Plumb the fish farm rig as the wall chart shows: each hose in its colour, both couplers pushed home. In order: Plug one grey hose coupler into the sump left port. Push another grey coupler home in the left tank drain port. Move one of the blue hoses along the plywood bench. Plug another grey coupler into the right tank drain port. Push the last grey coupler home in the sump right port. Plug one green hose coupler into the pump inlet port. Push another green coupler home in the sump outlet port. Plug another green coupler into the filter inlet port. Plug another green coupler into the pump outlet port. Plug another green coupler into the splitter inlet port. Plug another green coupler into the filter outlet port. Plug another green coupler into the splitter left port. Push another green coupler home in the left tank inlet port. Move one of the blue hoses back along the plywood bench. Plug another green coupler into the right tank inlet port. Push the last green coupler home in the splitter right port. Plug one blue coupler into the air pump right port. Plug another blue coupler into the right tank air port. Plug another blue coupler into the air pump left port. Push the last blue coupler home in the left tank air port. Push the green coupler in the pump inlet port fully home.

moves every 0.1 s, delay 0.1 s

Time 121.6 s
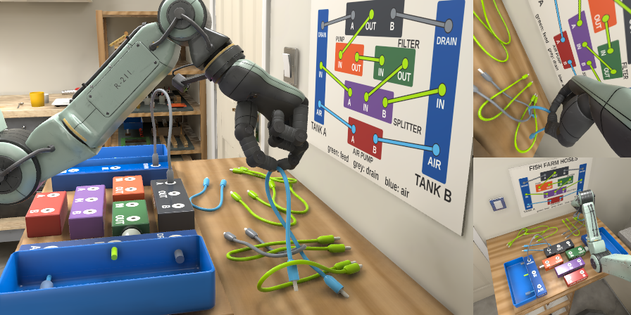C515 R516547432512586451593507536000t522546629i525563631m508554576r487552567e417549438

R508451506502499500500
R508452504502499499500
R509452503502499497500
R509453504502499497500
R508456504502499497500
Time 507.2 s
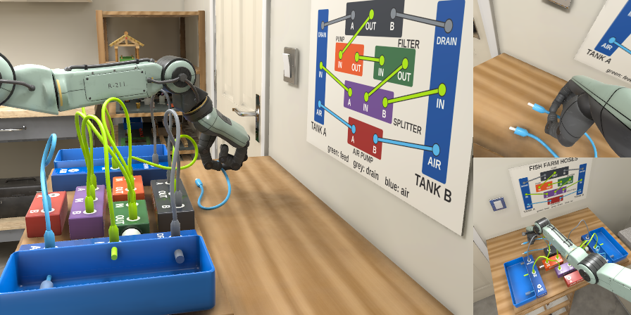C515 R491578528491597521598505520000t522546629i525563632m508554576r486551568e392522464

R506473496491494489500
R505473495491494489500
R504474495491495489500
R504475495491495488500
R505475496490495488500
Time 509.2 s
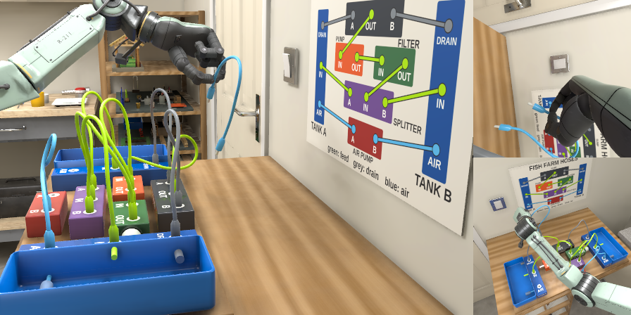C515 R488528520558566453573482566000t522547629i525564632m508554576r486552567e377532474

R486481484485496495500
R476483481486497495500
R465484482487497495500
R455488490489498496500
R450492499491499498500
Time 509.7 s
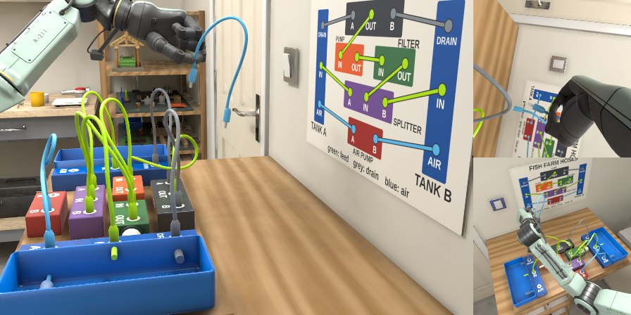C515 R475516511569545443566494575000t522547629i525564632m508554576r486552567e366541472

R448495505493500498500
R448497508495501499500
R448499510496500499500
R449499510496500499500
R448499510496500499500
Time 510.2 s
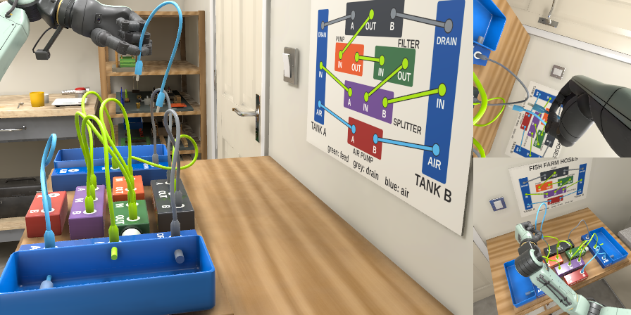C515 R446513515572536440564500577000t522547629i525564632m508554576r486552567e350549474

R448499512497500500500
R449500512497500500500
R451499511496500499500
R456499510496500499500
R464501508496500499500
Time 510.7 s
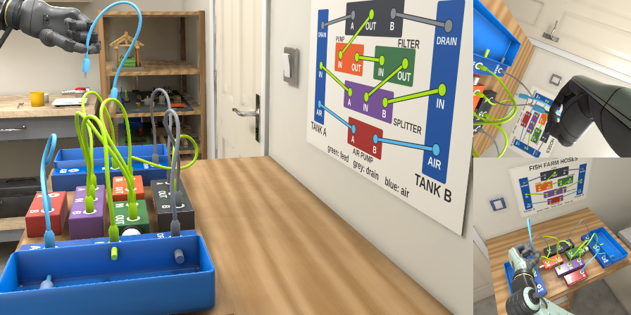C515 R418512520574530439562504578000t522547629i525564632m508554576r486552567e336552476

R479507504
R493512502499500500500
R501510500
hold
R500500500
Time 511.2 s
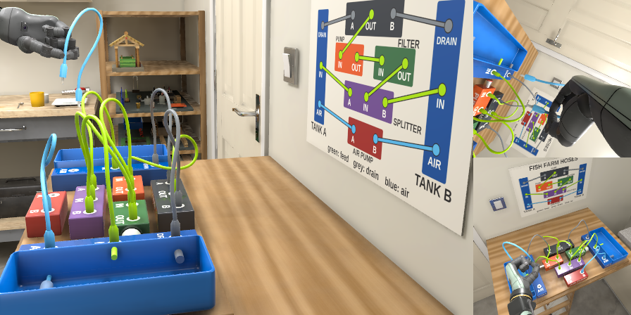C515 R411516522574527439562506578000t522547629i525564632m508554576r486552567e332554474

hold
hold
hold
hold
hold
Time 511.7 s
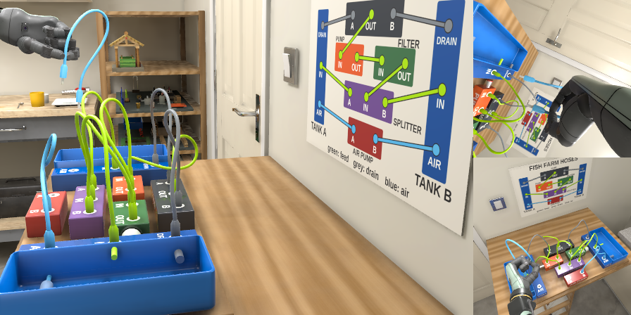C515 R410516522574527439562506578000t522547629i525564632m508554576r486552567e332553474

hold
hold
hold
hold
hold
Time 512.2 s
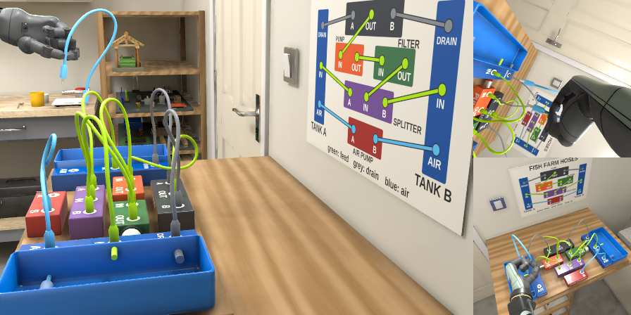C515 R410516522574527439562506578000t522547629i525564632m508554576r486552567e332553474

R500500500
hold
hold
hold
hold
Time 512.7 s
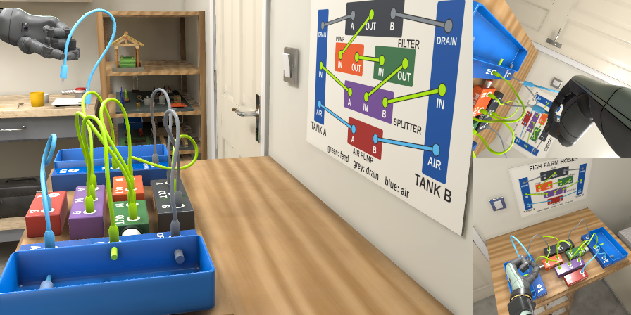C515 R410516522574527439562506578000t522547629i525564632m508554576r486552567e332553474

hold
hold
hold
hold
hold
